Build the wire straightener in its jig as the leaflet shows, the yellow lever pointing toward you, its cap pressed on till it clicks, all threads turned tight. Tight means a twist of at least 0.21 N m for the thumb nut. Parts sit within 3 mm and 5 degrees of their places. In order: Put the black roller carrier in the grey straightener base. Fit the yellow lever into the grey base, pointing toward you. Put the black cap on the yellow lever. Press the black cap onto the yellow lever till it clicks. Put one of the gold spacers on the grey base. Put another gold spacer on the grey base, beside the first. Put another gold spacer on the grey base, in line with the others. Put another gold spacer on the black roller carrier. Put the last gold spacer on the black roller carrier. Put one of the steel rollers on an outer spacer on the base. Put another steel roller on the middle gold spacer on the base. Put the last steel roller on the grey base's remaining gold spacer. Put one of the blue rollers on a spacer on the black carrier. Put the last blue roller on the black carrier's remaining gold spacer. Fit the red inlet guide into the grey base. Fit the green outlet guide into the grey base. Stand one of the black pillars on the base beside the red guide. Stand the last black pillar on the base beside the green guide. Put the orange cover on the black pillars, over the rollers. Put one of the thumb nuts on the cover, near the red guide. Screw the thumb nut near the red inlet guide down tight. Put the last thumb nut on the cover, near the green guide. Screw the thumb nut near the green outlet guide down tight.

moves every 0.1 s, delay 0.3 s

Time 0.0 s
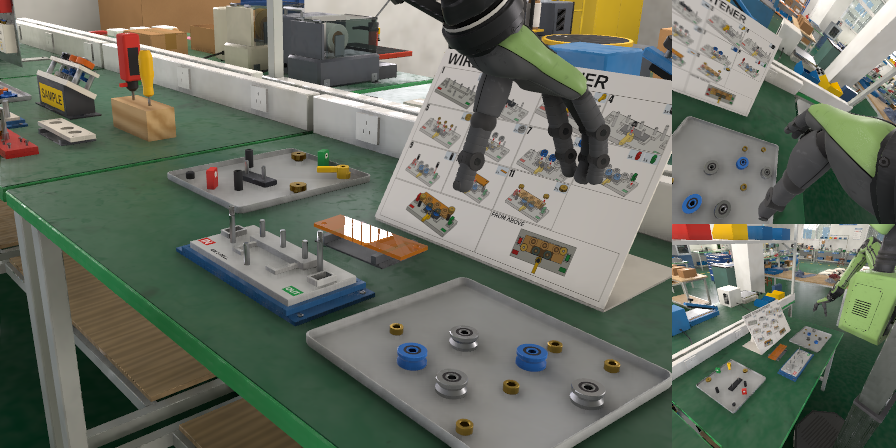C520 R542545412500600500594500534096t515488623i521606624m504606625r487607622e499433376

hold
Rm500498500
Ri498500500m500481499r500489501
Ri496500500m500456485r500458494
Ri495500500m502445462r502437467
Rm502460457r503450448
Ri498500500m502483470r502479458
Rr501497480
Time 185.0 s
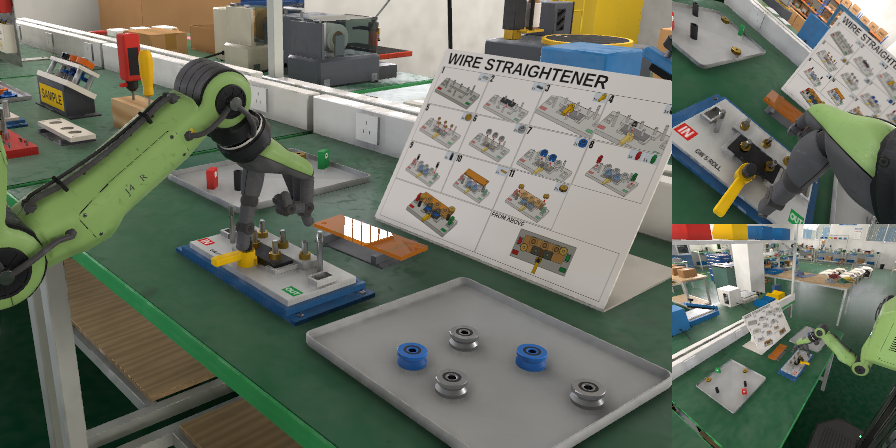C520 R482584479500600500569500572069t516490624i515605624m506544574r490540566e416568420

R507479503501502501500t500516501i500488501
R521479510500503500500t500512500i500487500
R536486518499504500500t500514500i500487500
R545493522499504500500t500508500i500487500
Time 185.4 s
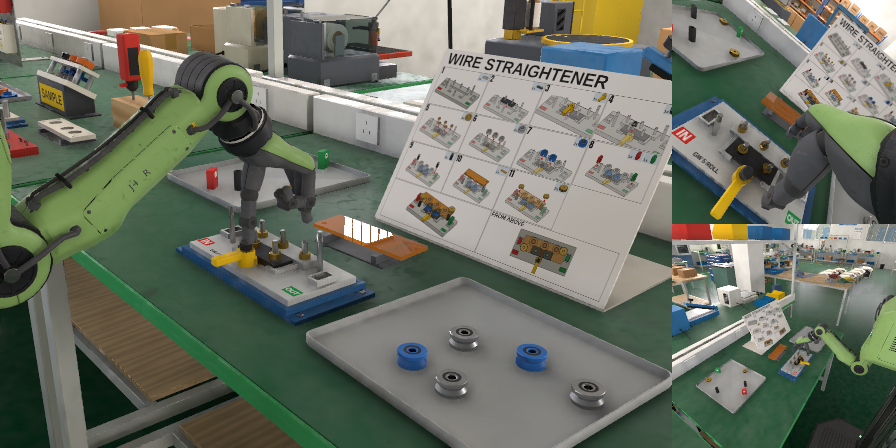C520 R483581479500600501570499572054t515501624i515596625m506544574r490540566e417568421

R546498524499505500500t500506500i500494500
R546500524500504499500t500503500i500495500
R546500524500504499500i500496500
R547502523500505499500t500499500i500499500
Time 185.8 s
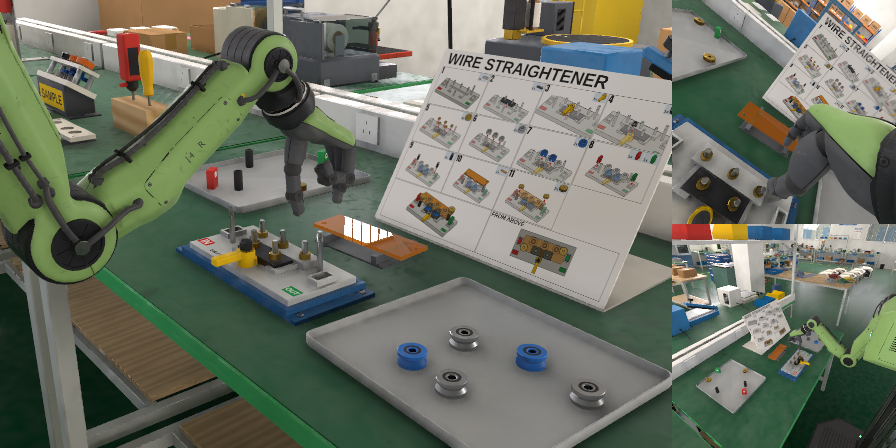C520 R498576486500600500574501568033t515514624i515580625m506544574r490540566e431565427

R546506520501505499500t500504500i500494500m500500499r500500499
R535516514501504499500t500501500i500499500m500499500r500500501
R521525508t500505499i500495499m500500499r500501500
R509526503501501500500t500499500i500502500m500500501r500500501
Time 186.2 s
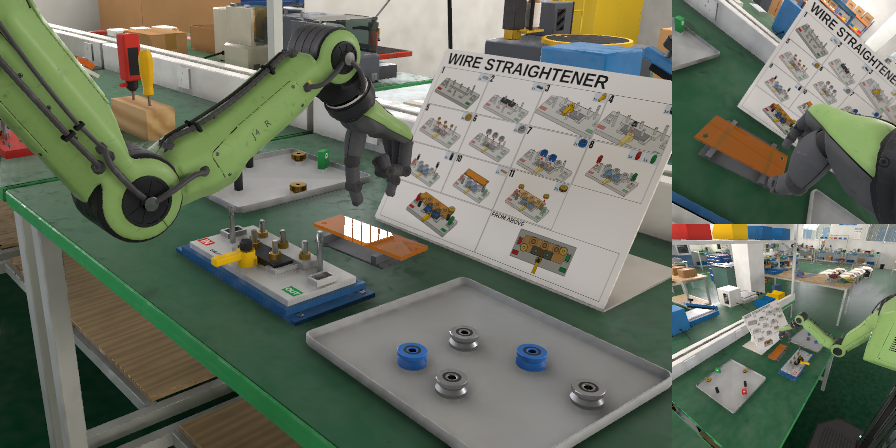C520 R518577495500600499578501563030t515516624i515577625m506544574r490540566e447557435

R503520500501501500500t500499500
R500512499
hold
hold
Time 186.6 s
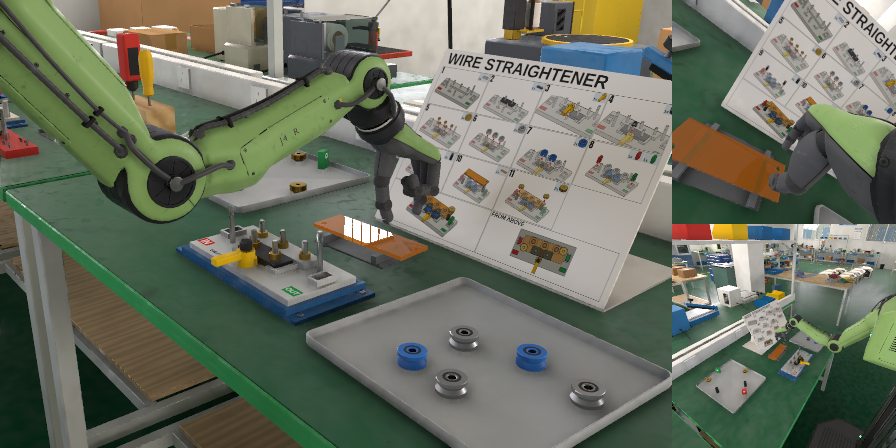C520 R526586499500600500580501560025t515519624i515575625m506543574r490540566e453553437

hold
hold
B502500493
R500500500500500500500 B505500481
R501501499 B509500467
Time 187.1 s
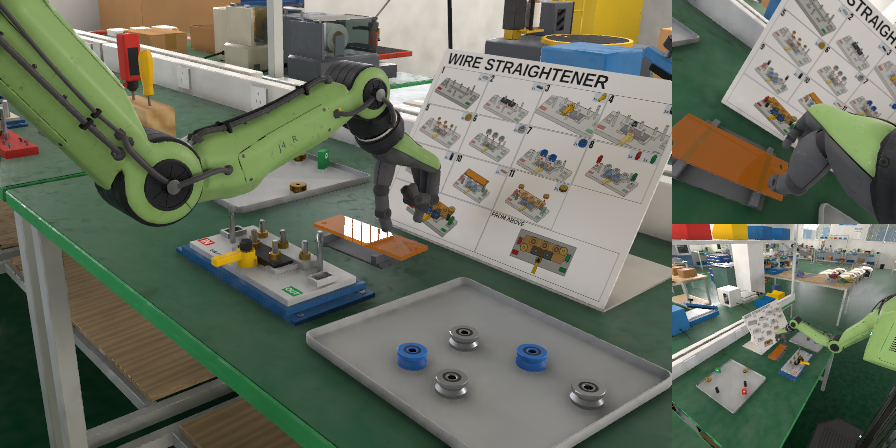C520 R526588498500600500580500560027t515518624i515576625m506543575r490540566e452553437

B513500456
R501501499 B516499446
B518499437
B520499431
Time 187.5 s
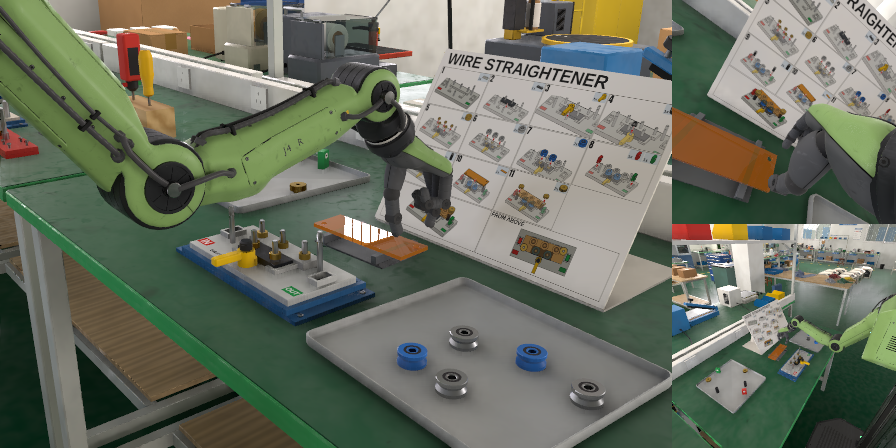C520 R531588491500600500583500555027t515518624i515576625m506543575r490540566e454553433

R500499499 B521499426
B521499424
B521499424
B520499426
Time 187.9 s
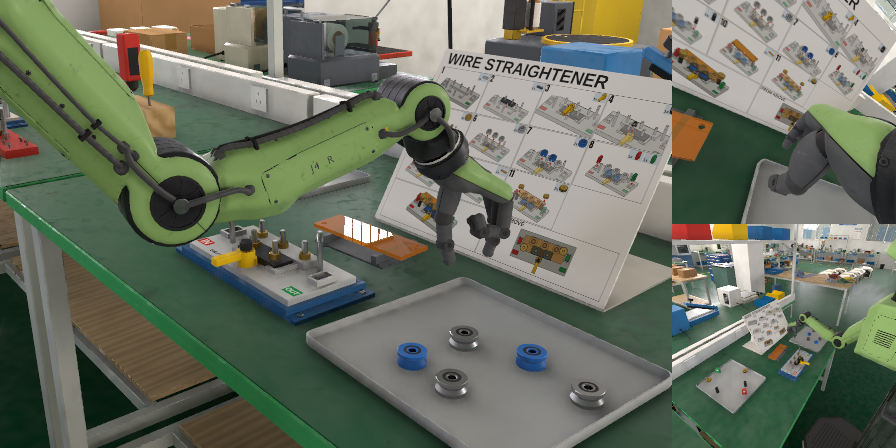C520 R546588465500600500592500539027t515518624i515576625m506543575r490540566e460553422

B518499432
B516499440
B513499450
R500500501 B510499462
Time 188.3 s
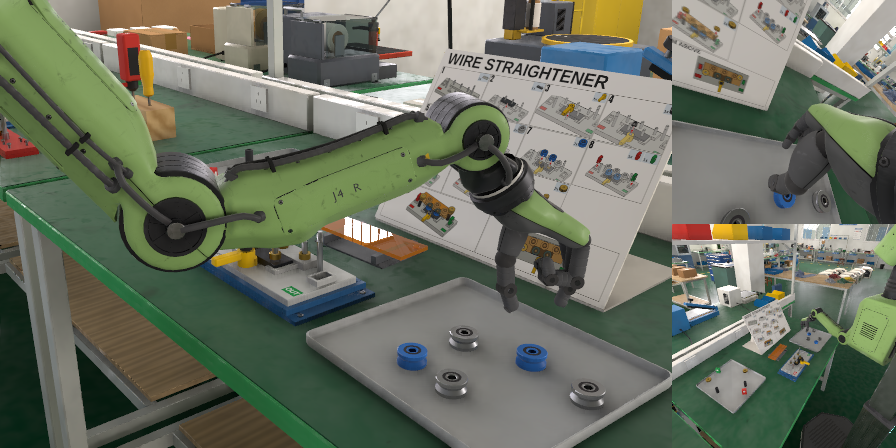C520 R557588431500600500598500518027t515518624i515576625m506543575r490540566e464553408

B506499475
hold
R500499501
hold
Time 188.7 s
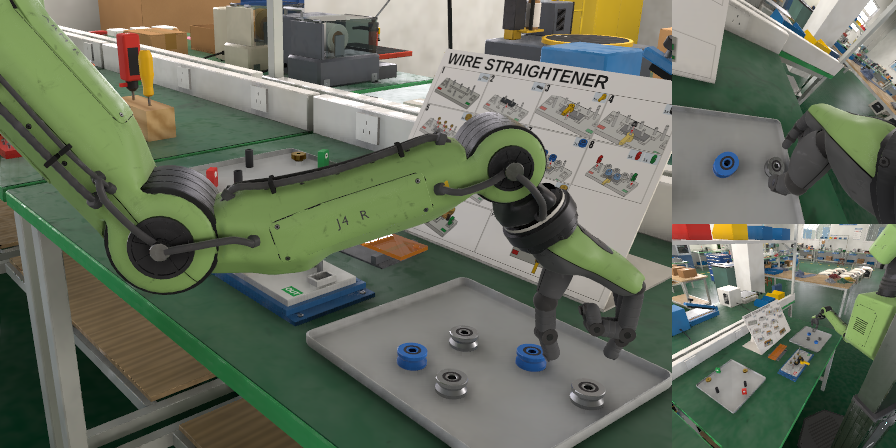C520 R560588407500600500600500503027t515518624i515576625m506543575r490540566e465553398

hold
hold
hold
hold
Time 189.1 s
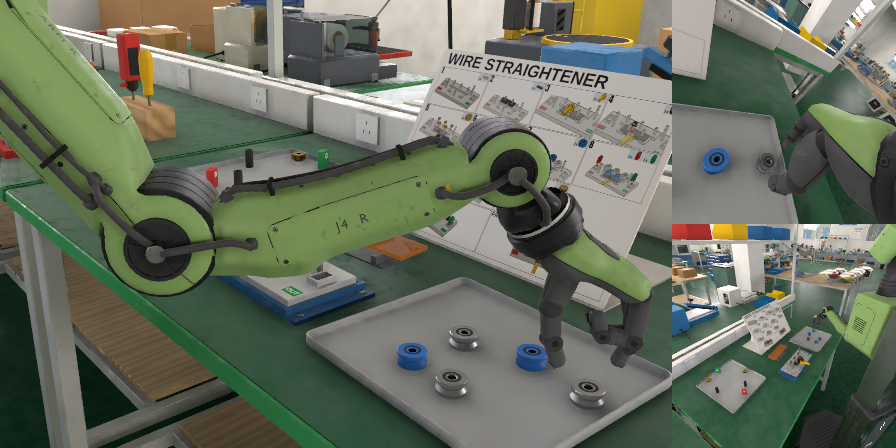C520 R560588405500600500600500502027t515518624i515576625m506543575r490540566e465553397

hold
hold
R503511504500499500500
R505521508500498500500
